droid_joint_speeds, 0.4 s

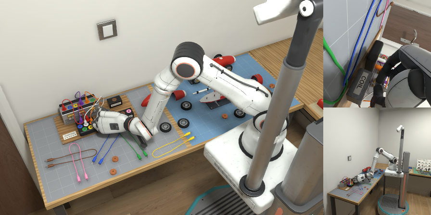R joints -45 52 111 40 -69 -65, 642 407 61, 92 -20 -34, 21 98 0, 0, tips 23 61 154, 26 85 156, 9 64 89, -14 61 79, -31 59 72. Torso joints 579. Base. Camera -434 764 1269, 58 -36 -73, -54 -84 -1

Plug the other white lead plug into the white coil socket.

[0.00, -0.01, 0.01, 0.00, 0.00, 0.00, 1.00, 0.000, 0.000, 0.000, -0.003, 0.005, 0.006, 0.000, 0.000, 0.000, 0.000, 0.000, 0.000, 0.000, 0.000, 0.000, 0.000, 0.000, 0.000, 0.000]
